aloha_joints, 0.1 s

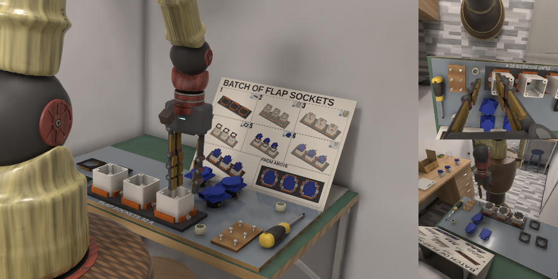R joints -11 9 38 102 1 31 4, 505 97 125, 0 1 -100, -12 99 1, 38. Torso joints 279. Camera -309 -507 559, 79 53 -31, 57 -82 5
[-0.195, 0.161, 0.655, 1.773, 0.018, 0.546, 0.064, 0.29, 0.279]

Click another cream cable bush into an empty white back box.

[-0.135, 0.169, 0.674, 1.782, 0.000, 0.509, 0.054, 0.29, 0.279]
